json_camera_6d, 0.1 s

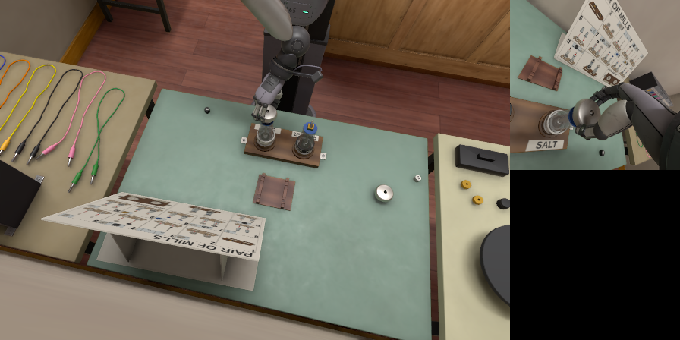R 36 -162 848, -2 40 92, -69 66 -30, 47, tips 13 9 105, 20 68 105, 5 69 105, -8 30 52. Base. Camera 897, 2 -41 -91
{"arm": {"position": [0.036, -0.162, 0.848], "rotation": [0.727, 0.634, -0.264, -0.686, 0.661, -0.303], "gripper": 0.047, "thumb": [0.013, 0.009, 0.105], "index": [0.020, 0.068, 0.105], "middle": [0.005, 0.069, 0.105], "ring": [-0.008, 0.030, 0.052]}, "base": [0.000, 0.000, 0.000]}

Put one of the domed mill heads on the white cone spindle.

{"arm": {"position": [0.035, -0.161, 0.851], "rotation": [0.845, 0.496, -0.201, -0.535, 0.770, -0.349], "gripper": 0.032, "thumb": [0.014, 0.028, 0.102], "index": [0.019, 0.058, 0.104], "middle": [0.005, 0.059, 0.103], "ring": [-0.008, 0.030, 0.052]}, "base": [0.000, 0.000, 0.000]}
